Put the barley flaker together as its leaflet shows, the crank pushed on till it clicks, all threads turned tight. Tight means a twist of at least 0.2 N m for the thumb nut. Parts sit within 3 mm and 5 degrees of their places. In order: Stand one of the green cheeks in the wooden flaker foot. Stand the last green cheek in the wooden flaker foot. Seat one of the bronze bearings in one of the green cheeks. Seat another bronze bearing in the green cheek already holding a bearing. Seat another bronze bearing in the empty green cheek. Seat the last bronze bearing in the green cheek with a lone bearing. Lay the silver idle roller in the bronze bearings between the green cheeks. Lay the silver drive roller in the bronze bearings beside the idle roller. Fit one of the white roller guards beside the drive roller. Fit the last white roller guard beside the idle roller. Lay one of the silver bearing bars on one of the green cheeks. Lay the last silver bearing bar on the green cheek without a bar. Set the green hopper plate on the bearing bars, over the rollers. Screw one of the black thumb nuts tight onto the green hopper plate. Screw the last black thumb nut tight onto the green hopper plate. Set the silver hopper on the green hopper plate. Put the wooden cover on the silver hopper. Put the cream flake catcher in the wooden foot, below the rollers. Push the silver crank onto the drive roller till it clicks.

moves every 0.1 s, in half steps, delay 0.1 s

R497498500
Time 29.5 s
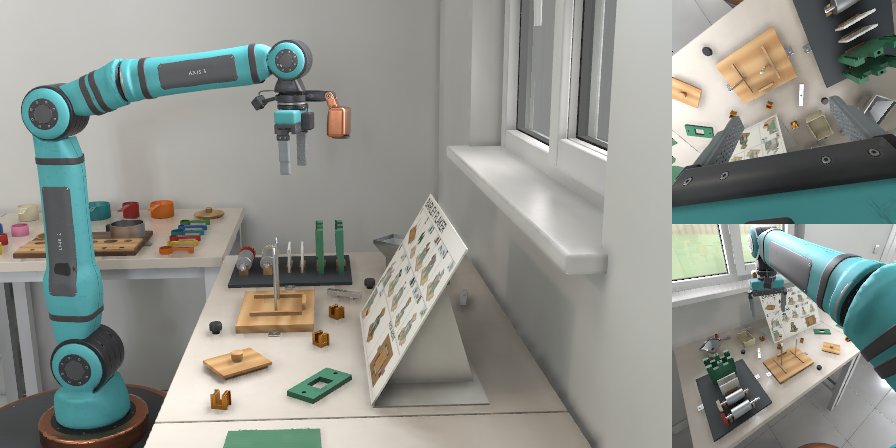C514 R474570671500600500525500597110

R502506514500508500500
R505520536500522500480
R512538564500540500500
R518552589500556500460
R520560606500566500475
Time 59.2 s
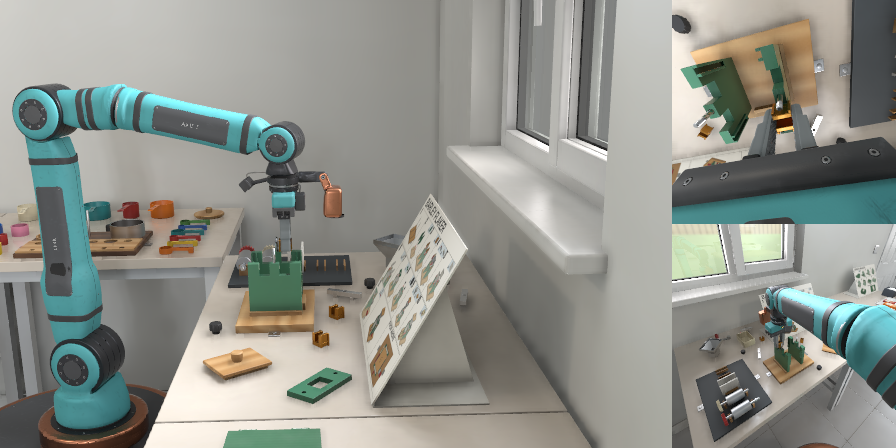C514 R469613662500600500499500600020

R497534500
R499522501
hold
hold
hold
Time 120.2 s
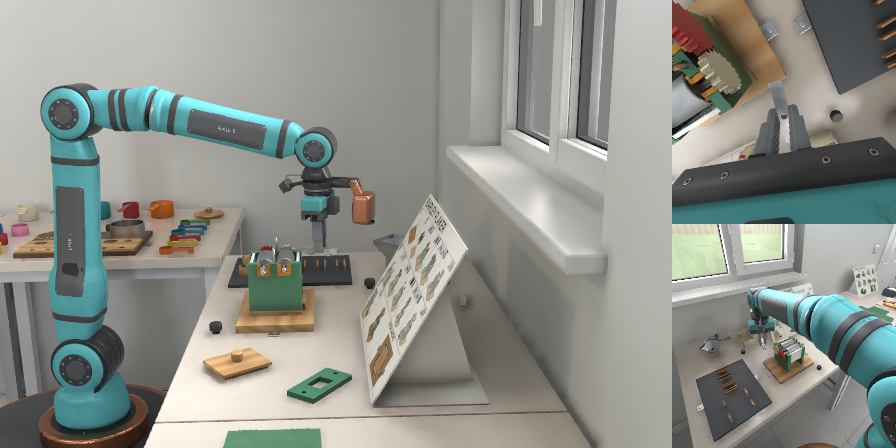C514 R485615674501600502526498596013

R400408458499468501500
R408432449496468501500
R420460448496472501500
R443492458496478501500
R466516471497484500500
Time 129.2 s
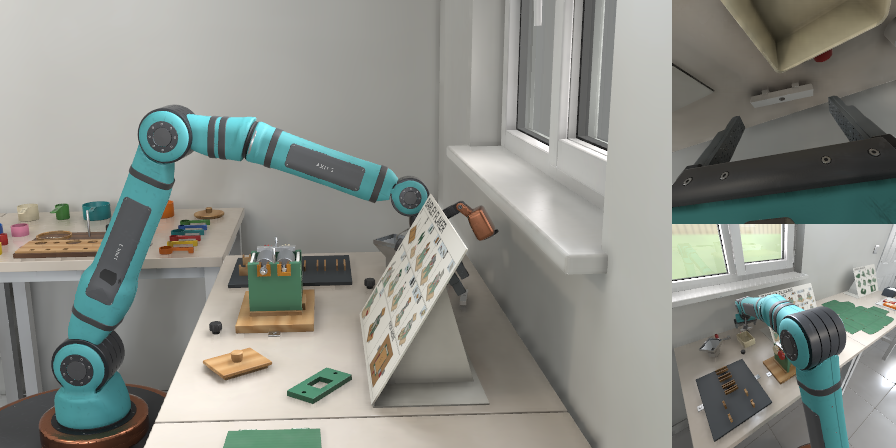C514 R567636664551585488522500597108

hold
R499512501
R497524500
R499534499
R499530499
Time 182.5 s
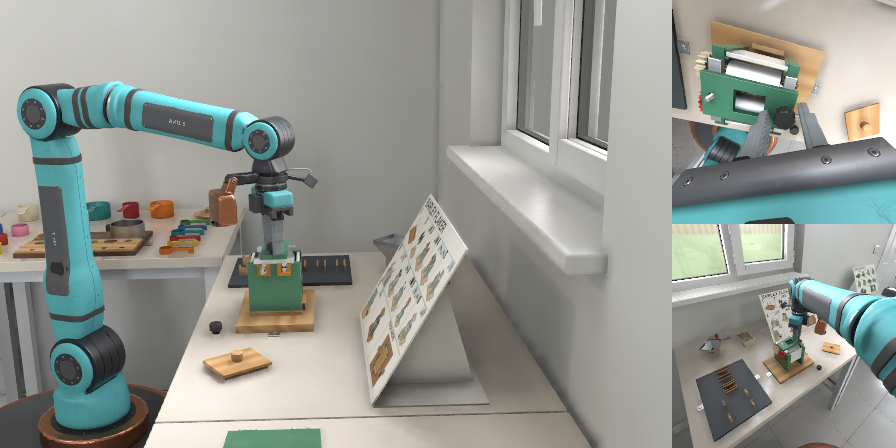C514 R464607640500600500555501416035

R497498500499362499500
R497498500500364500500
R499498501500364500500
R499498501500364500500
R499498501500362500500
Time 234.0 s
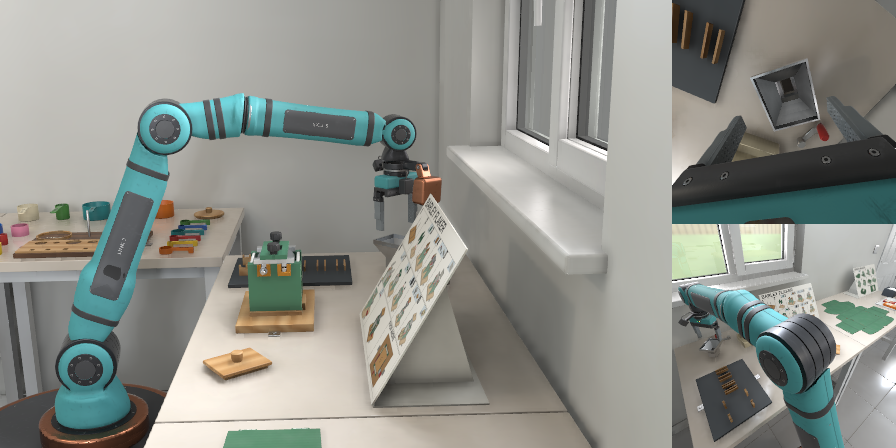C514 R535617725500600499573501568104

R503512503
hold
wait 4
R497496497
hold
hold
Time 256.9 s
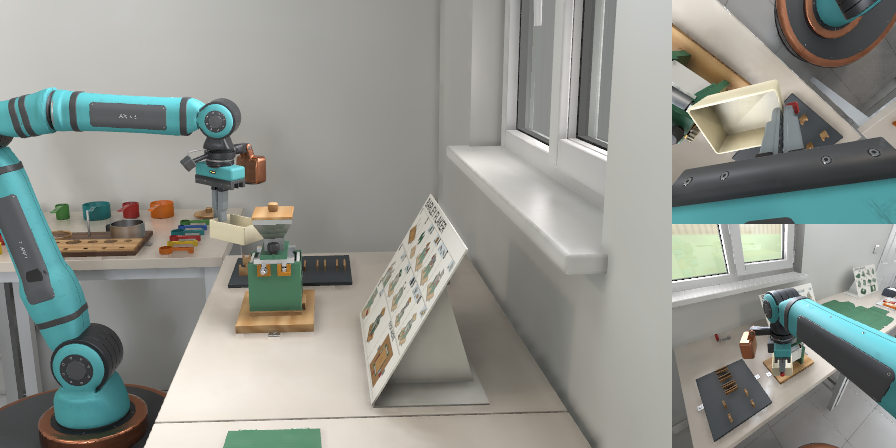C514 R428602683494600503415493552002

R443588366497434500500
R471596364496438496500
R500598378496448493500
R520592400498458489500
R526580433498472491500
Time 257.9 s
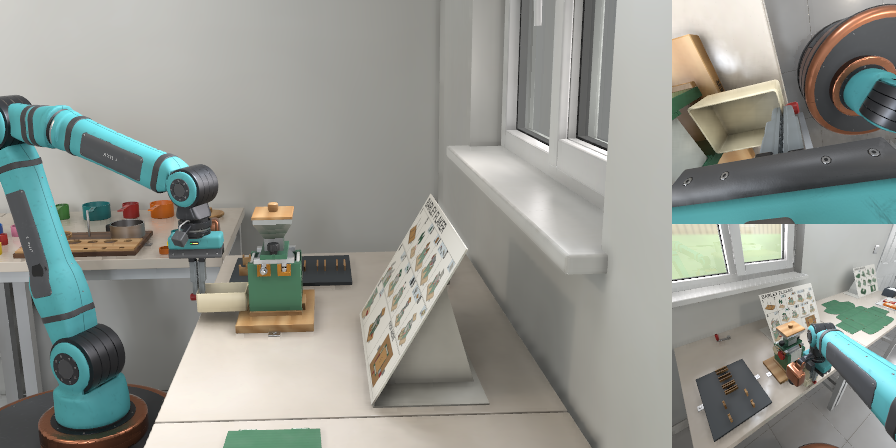C514 R422633651500600500400500499002

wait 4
R499498501
hold
hold
R504500502499500499500
R508502503
R524504503
R537502502
R551500500
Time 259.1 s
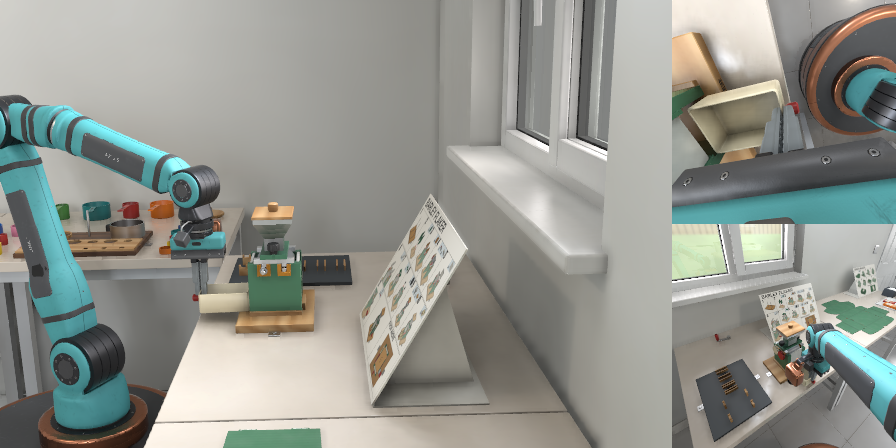C514 R424633651500600499400500499002

R558498501
R559498500
R555498501
R540500502
R523500501
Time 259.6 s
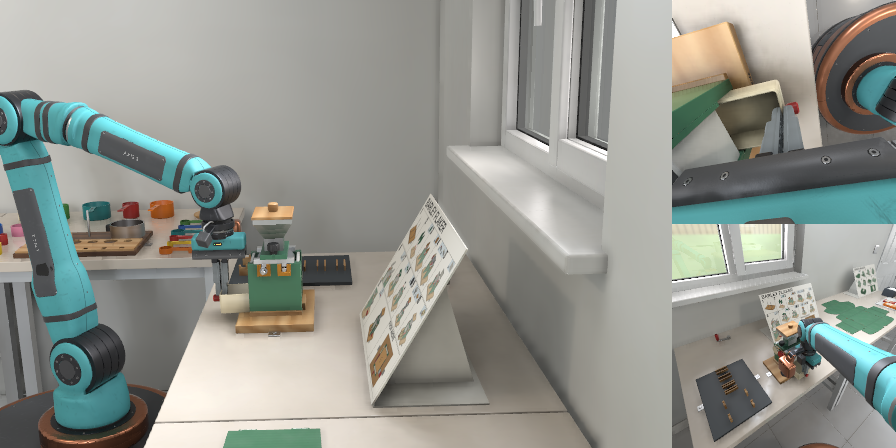C514 R435633651500600500400500499002

hold
hold
hold
R499502501499500501516
hold
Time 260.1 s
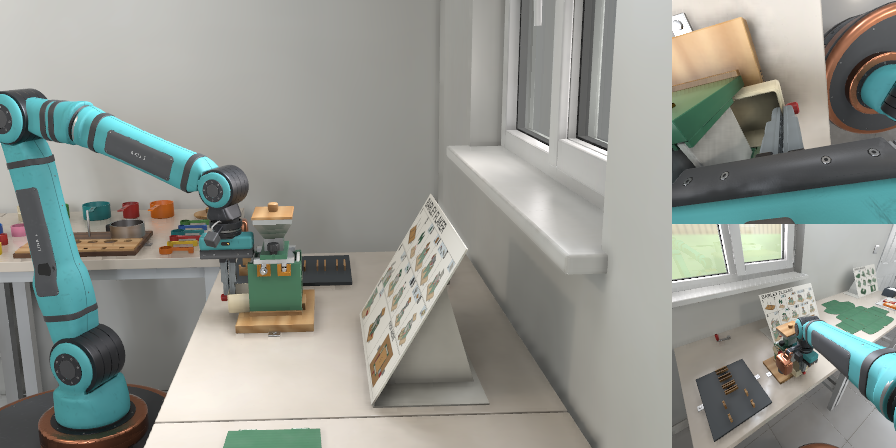C514 R438633651500600500400500499002

hold
hold
R497494500
R492478500
R482462501
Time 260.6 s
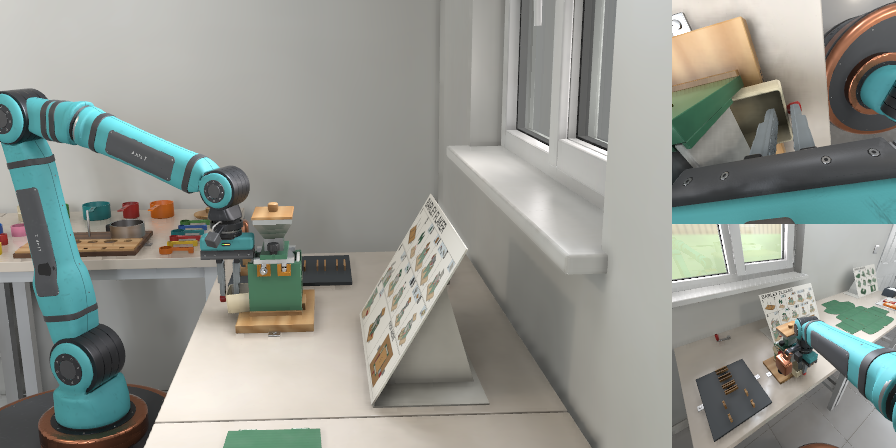C514 R438634651499600499400499499018

R462464500501500499500
R448480499
R445506499
R452526500
R467544500
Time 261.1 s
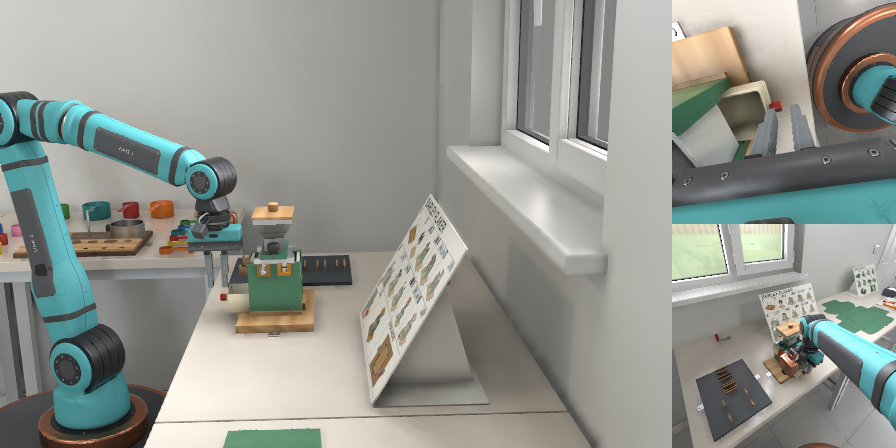C514 R431629651500600500400500499018

R484552501500500500520
R500540500
R510522502500500500534
R514504501
R514498501500500500518
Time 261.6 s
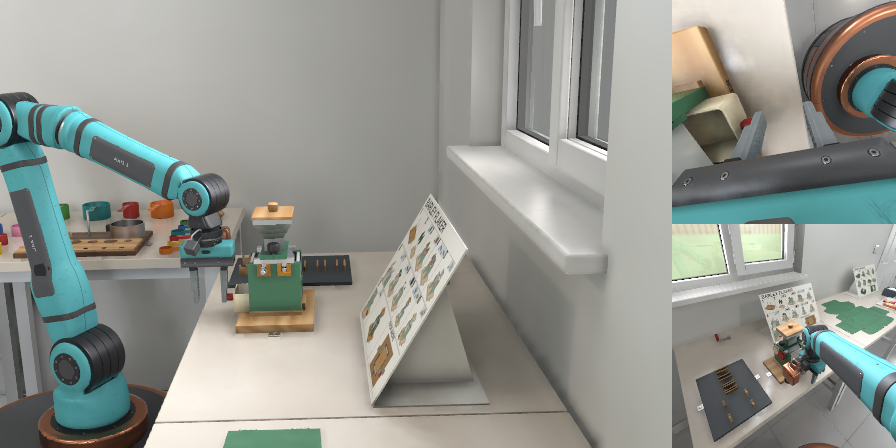C514 R428638651500600500400500499058

R514498501
R511498501500500500512
R510498502
R508498500
R506498500
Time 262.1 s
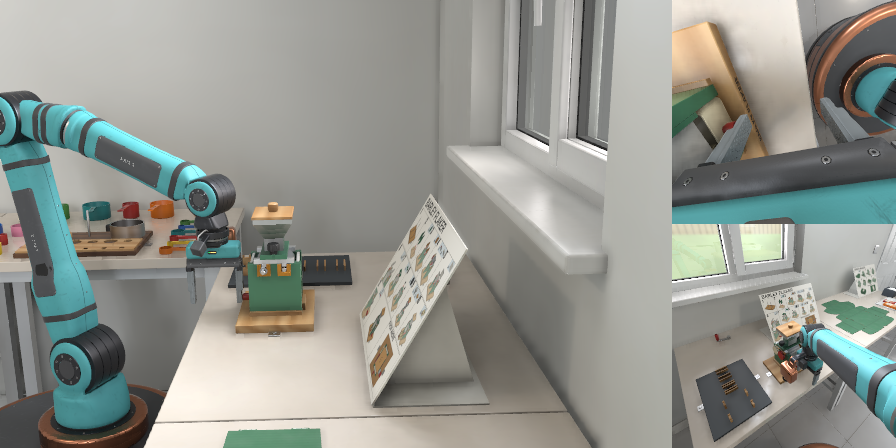C514 R431638651500600500400500499088

R506498500
hold
hold
hold
hold
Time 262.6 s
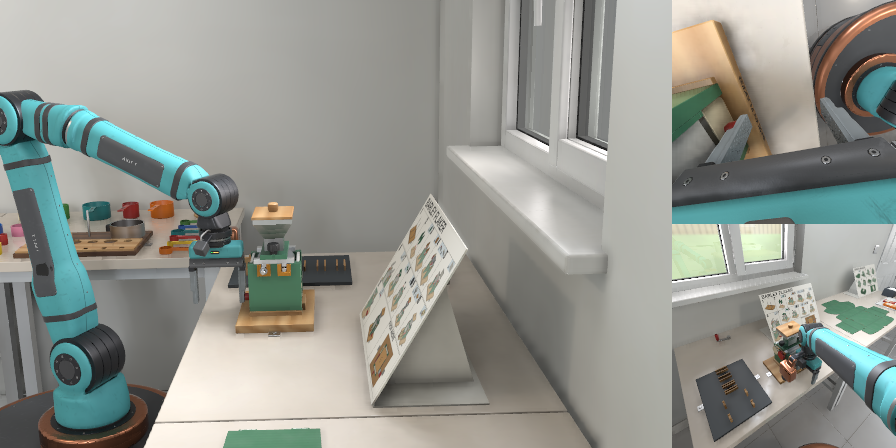C514 R432638651500600500400500499088

R484476506500498497500
R472450517500496494497
R475414538501494489500
R493392561499492484489
R524382580501490483500
R552382590502490485493
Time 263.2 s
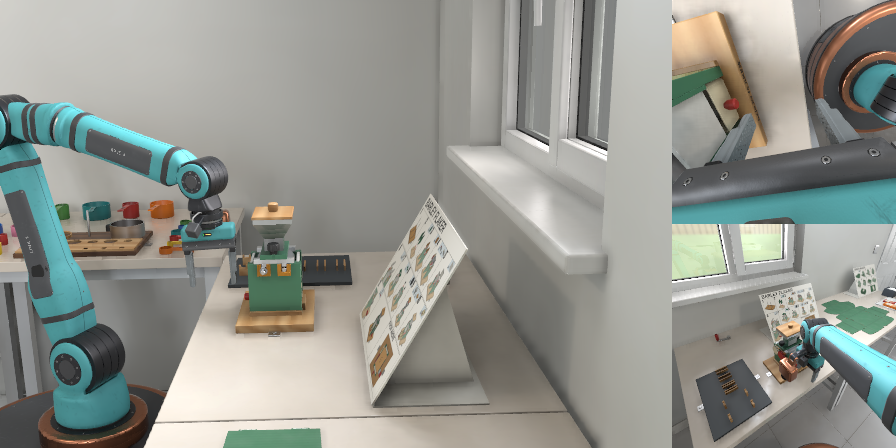C514 R429627656505600500400505496077

R588398591506492489500
R618418585510496493494
R642448574513500499500
R655472564515502502494
R663492555518504505500
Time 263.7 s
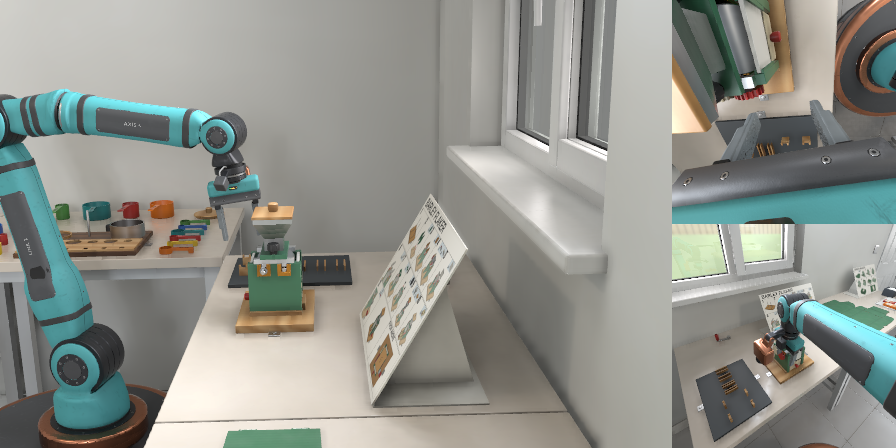C514 R447606674512599504401512492064

R666504549519504507493
R666516544521506505500
R665526542522508504495
R665534539525510504500
R664540538527512506500
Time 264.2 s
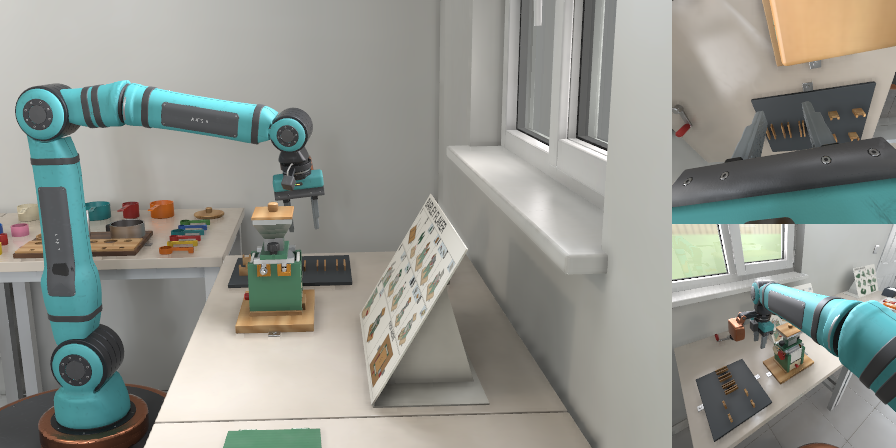C514 R482607684508598516400509497046

R665544536528514504500
R664546535530514503500
R665548534530516500500
R666550531530516500500
R664552529533516500500
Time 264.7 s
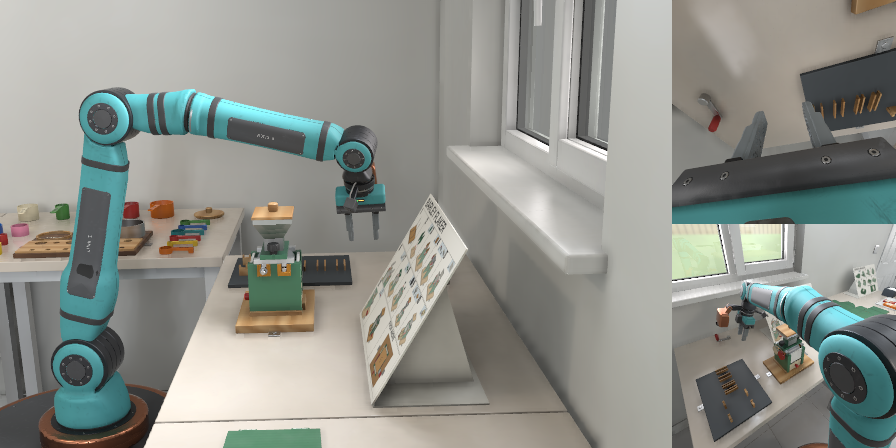C514 R516616692507594535400505507046

R662552526534514499500
R653548520534512499500
R644544516533512497500
R620536510528510499500
R596530505526508498500
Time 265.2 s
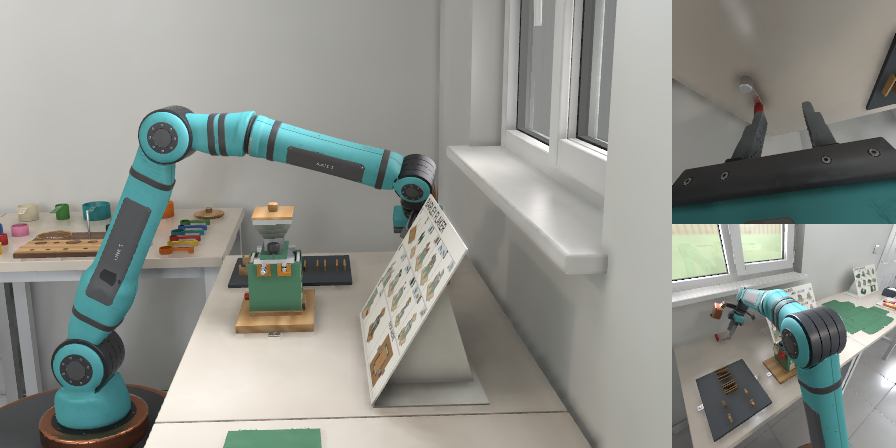C514 R549626697511584554402501518046

R558518501
R528510499
hold
hold
hold
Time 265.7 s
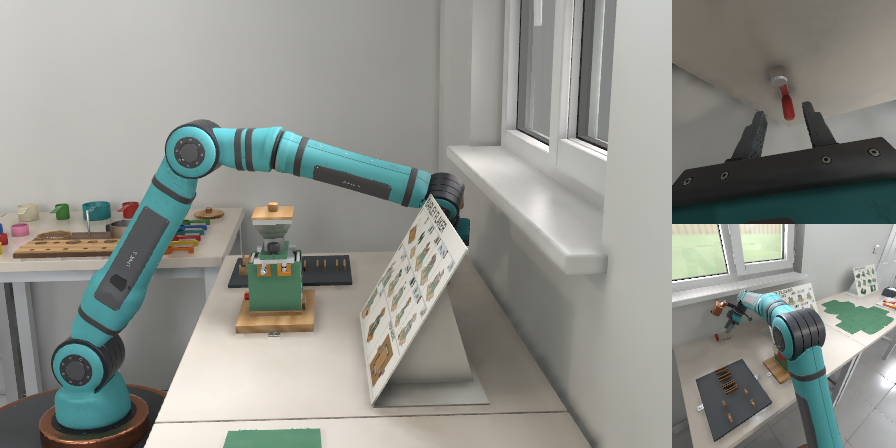C514 R562630698513577562402500521046

hold
hold
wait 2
R496516498
R494536500
R494554500
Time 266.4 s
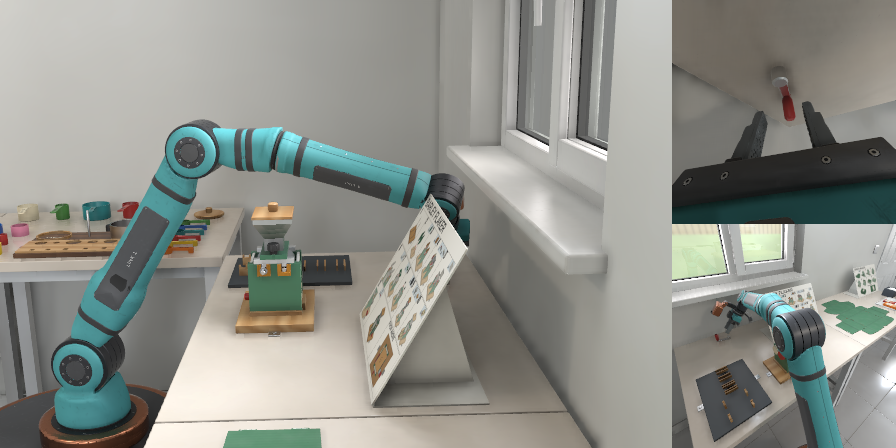C514 R562631698513577562402500521046

R497558500
R497552500
R499542499
R499524499
hold
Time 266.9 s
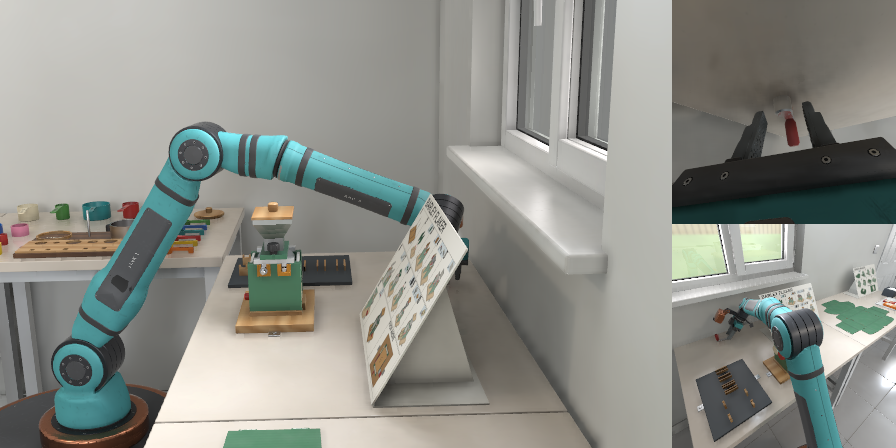C514 R562642698513577563402500521046

hold
hold
R497496500501500499460
R497496500501500499460
R497496500500500500460
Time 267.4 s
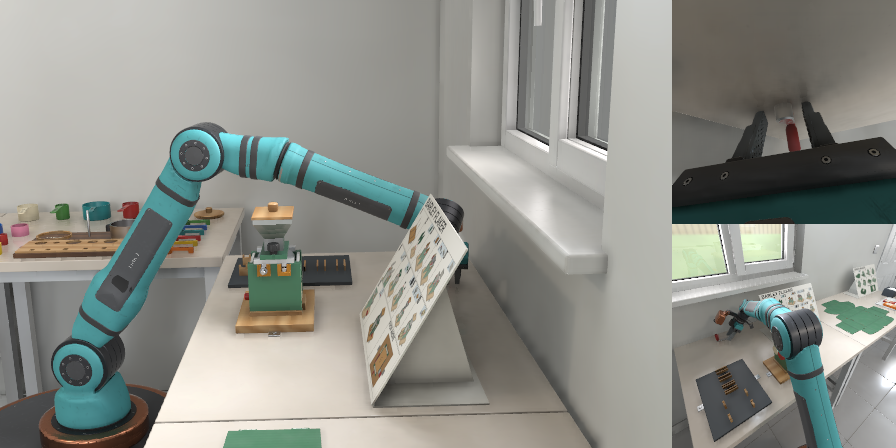C514 R562644698514577563402500521034

R500496500500500500477
hold
hold
R497498500
hold
hold
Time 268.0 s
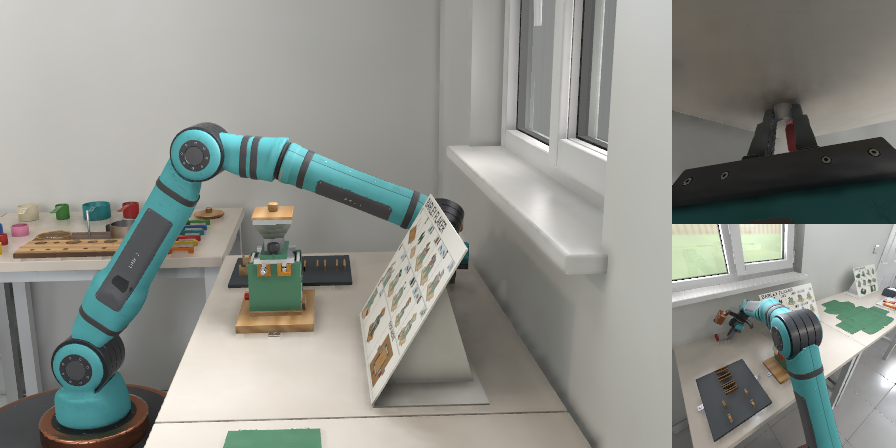C514 R562644698514577563402500521021

hold
hold
R497496500
hold
R497494500
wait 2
R492472494496510501500
R482448486490522504500
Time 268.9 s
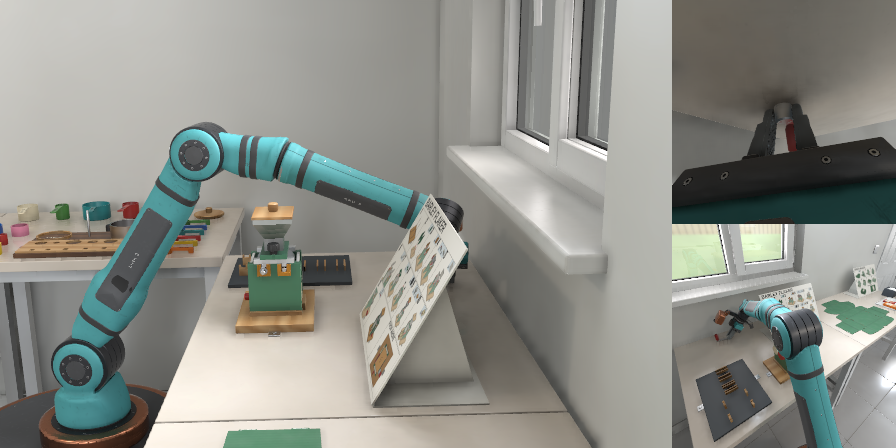C514 R562644698514577563402500521021

R455430465480542508500
R426430445471560510500
R397436426467572517500
R380440412465578521500
R367444404469578525500
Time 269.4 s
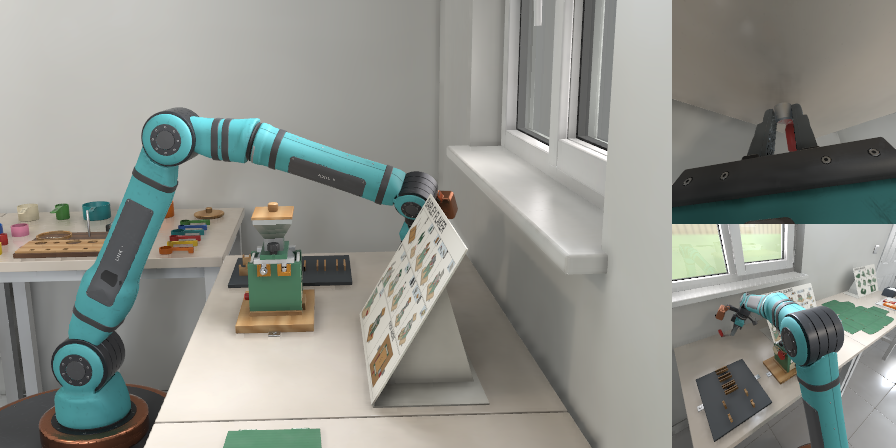C514 R552632690525586545413499550021

R362448401472578528500
R358450400476578533500
R356452398478580536500
R359456395482580540500
R363460397487580542500
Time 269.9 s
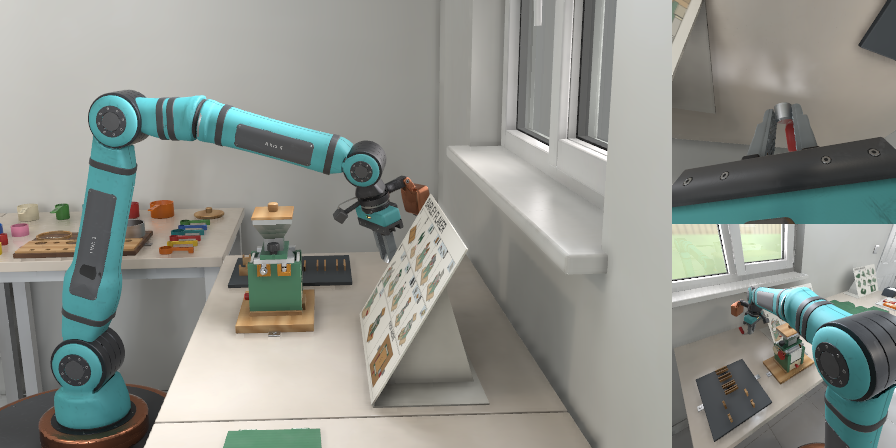C514 R523622670522597513455498589021

R373468396492580542500
R385476397495578542500
R396482397501578543500
R406490399505578544500
R413496404509578543500
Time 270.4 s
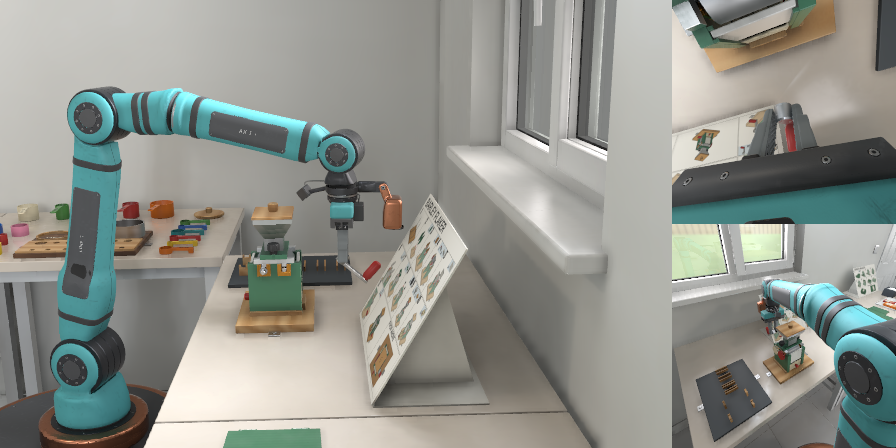C514 R498615649496600503511498599021

R418500410514578542500
R419502422519578539500
R420506435525576539500
R417506451529576535500
R417506462534576531500
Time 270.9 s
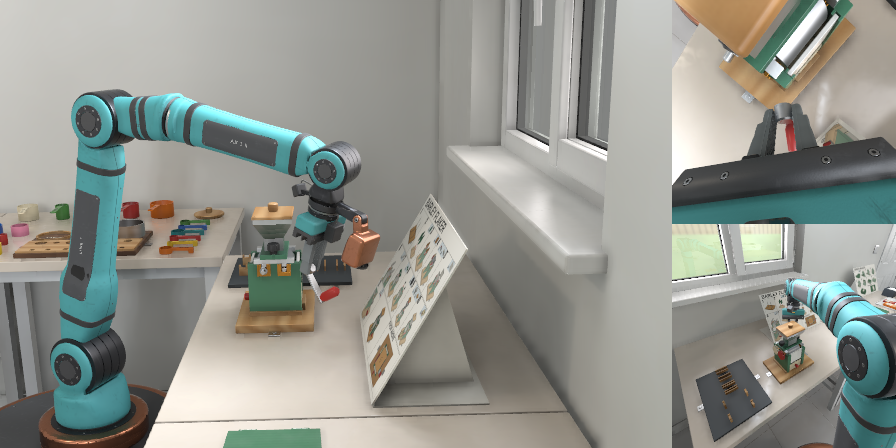C514 R481616631474594523564499577021

R419504473538576527500
R423502481540576523500
R430502488543574518500
R441500494543572512500
R457498509536560507500
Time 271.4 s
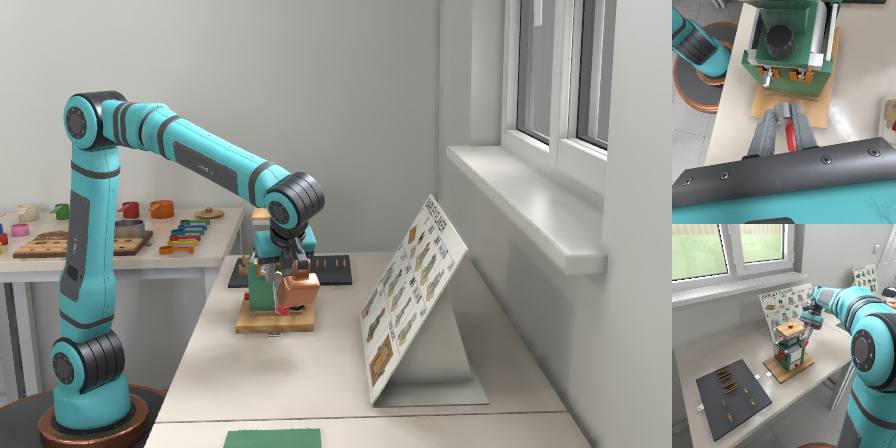C514 R464617625481578560595500531021

R475498520527542506500
R489498521514524504500
R495498513506510500500
hold
hold
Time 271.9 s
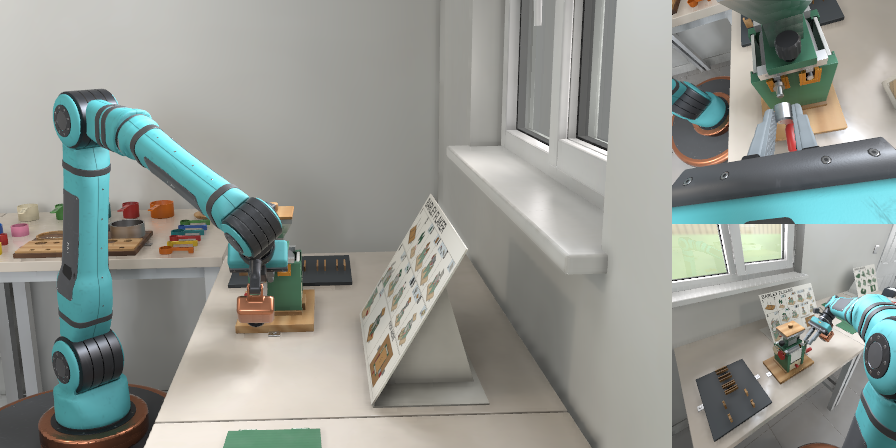C514 R459617627499564577600500501021

hold
hold
hold
R498498504
R500498506
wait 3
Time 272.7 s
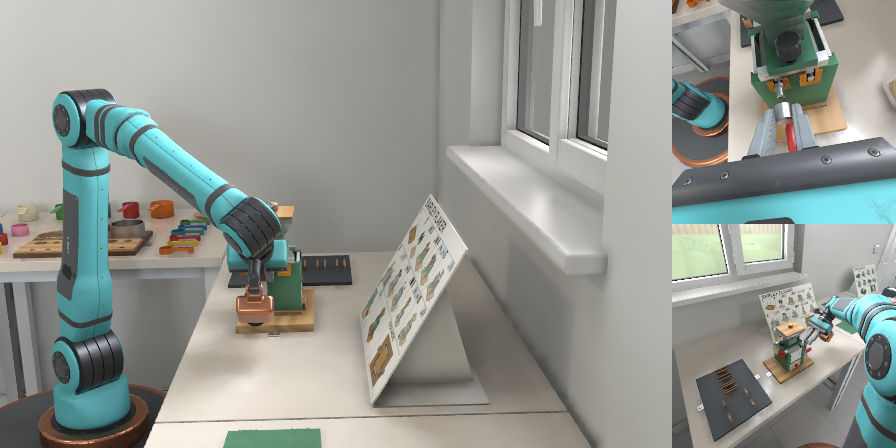C514 R459617628499564577600500501021

R498496510
R498496521
R497496530
R497498530
R499498528
R499498528
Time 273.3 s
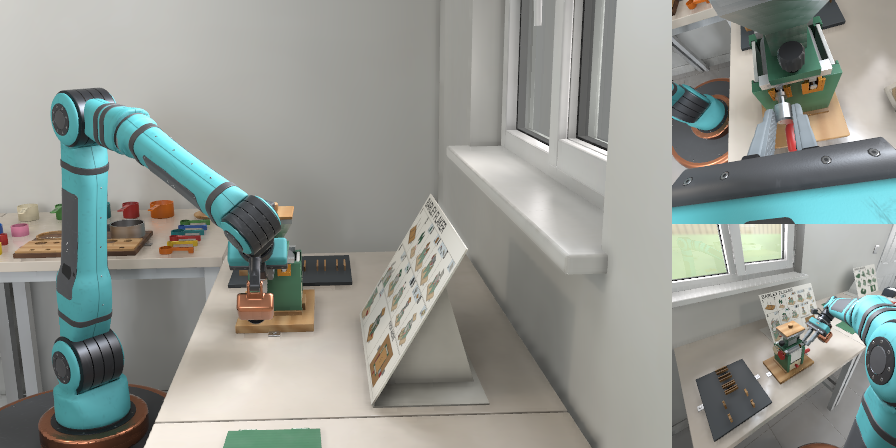C514 R458617632499564577600500501021

hold
hold
R500498508503500500500
hold
hold
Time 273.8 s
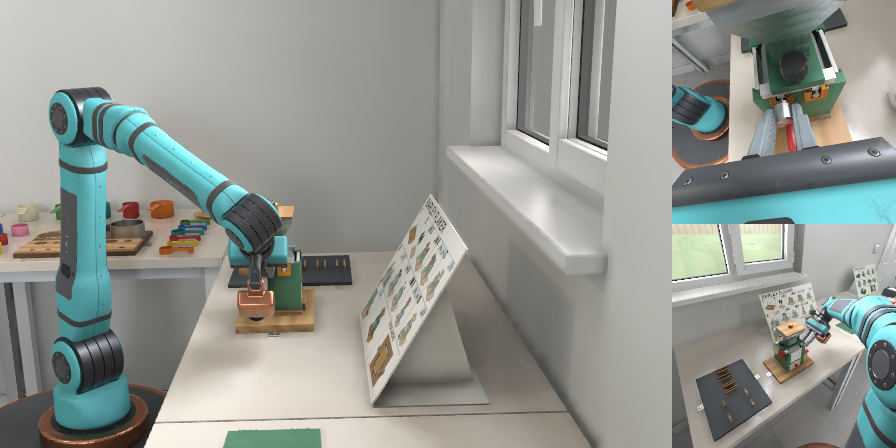C514 R458617634499565576600500501021

hold
R500498500
R499498493
hold
hold
hold
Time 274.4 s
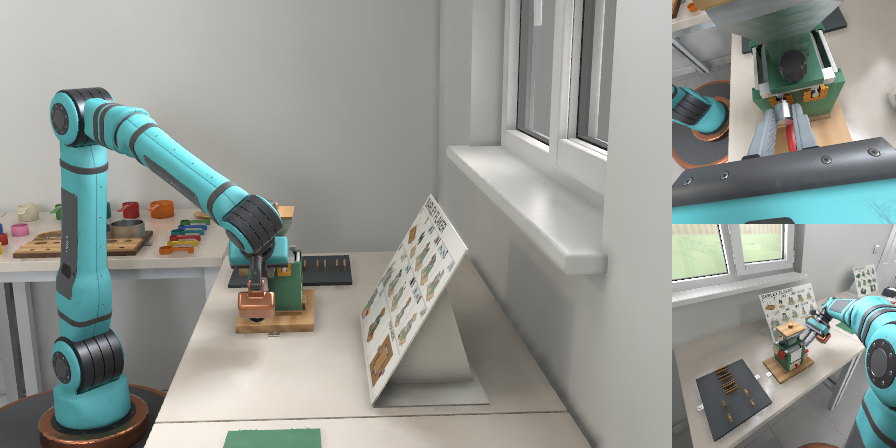C514 R459617634499564577600500501021

R499498499
hold
hold
R499498501
R498498504500500500515
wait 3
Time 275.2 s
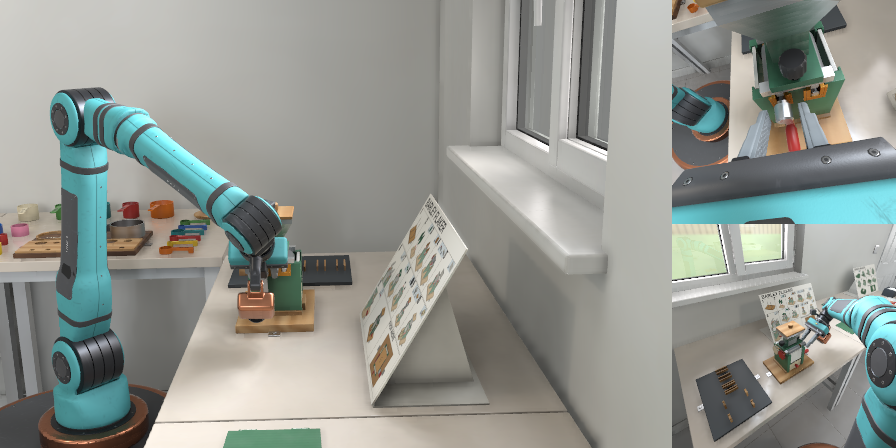C514 R458617633499563577600500501036

R499496501499500499504
R499486490
R498472474500500500507
R499454457
R500442446500500500508
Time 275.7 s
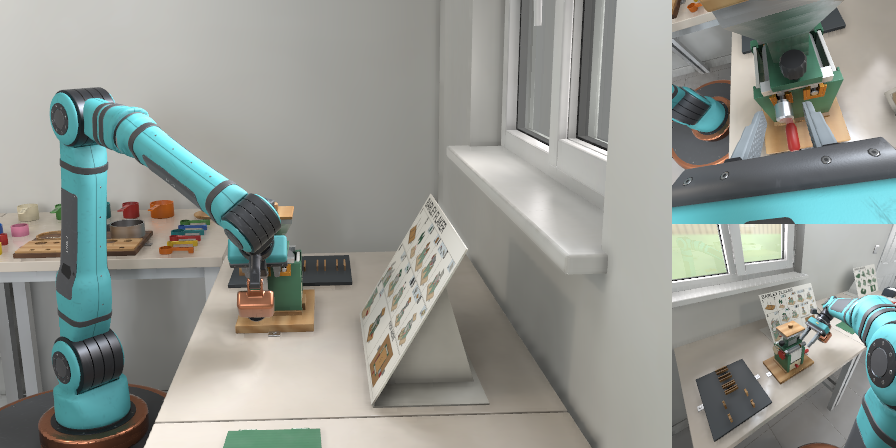C514 R458616632499564577600500501047

R500430441
R499424439500500500505
R498428445
R498438453
R499460472
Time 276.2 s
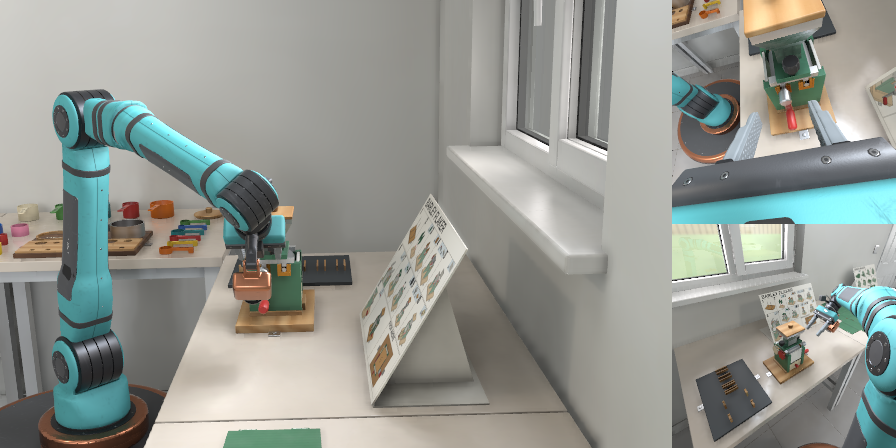C514 R459602620499564577600500501060

R499478487
hold
hold
hold
hold
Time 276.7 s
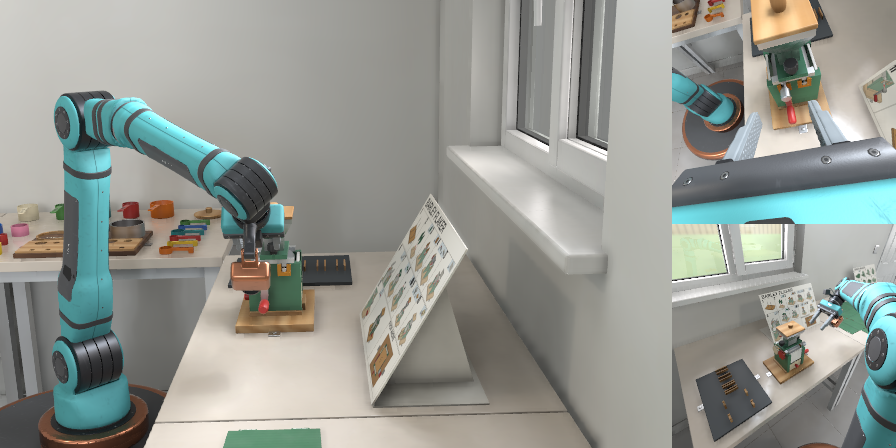C514 R459597616499563577600500501060

hold
hold
hold
hold
hold
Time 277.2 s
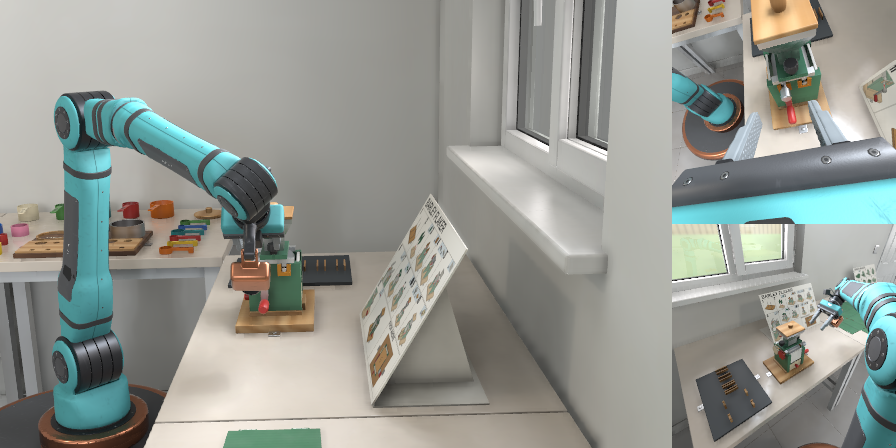C514 R459597616499563577600500501060

hold
hold
hold
hold
hold
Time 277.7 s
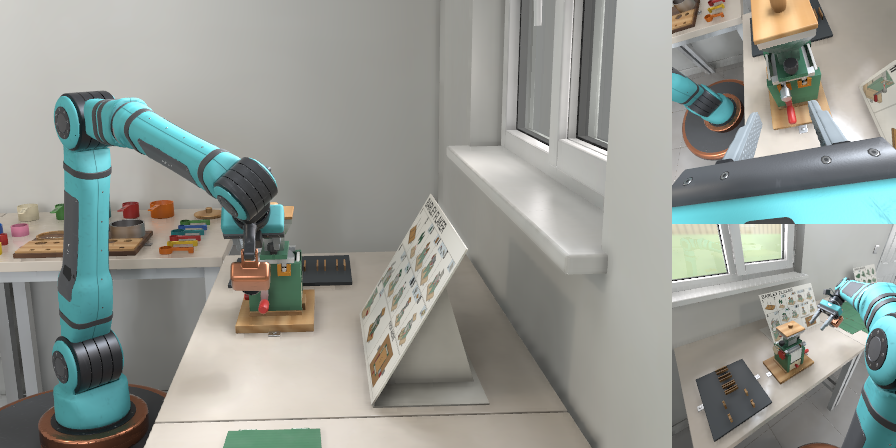C514 R459597616499563577600500501060

done
